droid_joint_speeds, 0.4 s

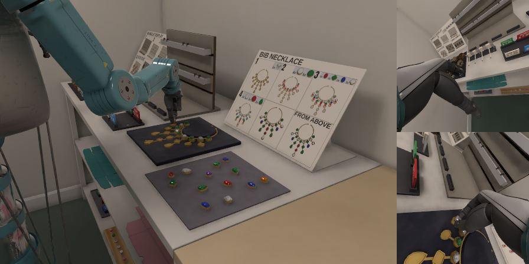R joints 26 13 -16 78 20 -59 -3, 551 -207 37, 0 0 -100, 96 26 0, 3, tips 15 34 125, 16 60 126, 7 43 66. L joints 8 40 -1 143 32 -101 32, 372 283 238, 0 0 -100, -100 0 0, 96, tips 15 12 123, 21 -106 124, 4 -106 125. Torso joints 399. Base. Camera -297 -807 418, 80 47 -39, 51 -86 0

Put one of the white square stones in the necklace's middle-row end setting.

[0.00, 0.00, 0.00, -0.03, 0.00, 0.03, -0.01, 1.00, 0.000, 0.000, 0.000, 0.000, 0.000, 0.000, 0.000, 0.000, 0.000, 0.00, 0.00, 0.00, 0.00, 0.00, 0.00, 0.00, 0.00, 0.000, 0.000, 0.000, 0.000, 0.000, 0.000, 0.000, 0.000, 0.000, 0.000, 0.000, 0.000, 0.000]
